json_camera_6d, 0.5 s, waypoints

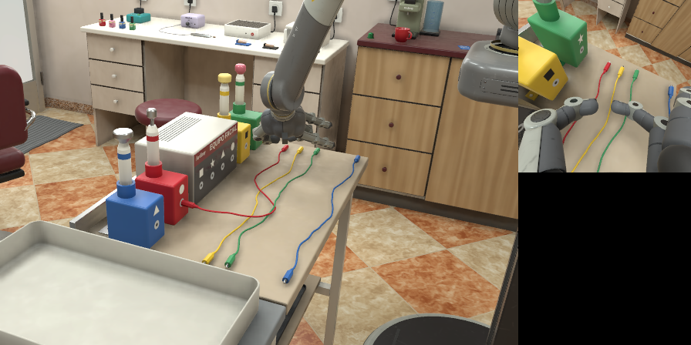R 67 -89 1541, 5 35 94, 100 -8 -2, 19, tips 0 -22 158, 30 123 159, 0 20 160, -30 125 157. Camera 651, 5 -91 -42
{"arm": {"position": [0.067, -0.089, 1.541], "rotation": [-0.063, -0.934, 0.351, 0.997, -0.076, -0.025], "gripper": 0.019, "thumb": [0.000, -0.022, 0.158], "index": [0.030, 0.123, 0.159], "middle": [0.000, 0.020, 0.160], "ring": [-0.030, 0.125, 0.157]}}

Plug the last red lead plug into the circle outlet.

{"arm": {"position": [0.075, -0.093, 1.660], "rotation": [0.106, -0.896, 0.431, 0.978, 0.015, -0.210], "gripper": 0.019, "thumb": [0.000, -0.022, 0.158], "index": [0.030, 0.126, 0.156], "middle": [0.000, 0.021, 0.160], "ring": [-0.030, 0.124, 0.157]}}
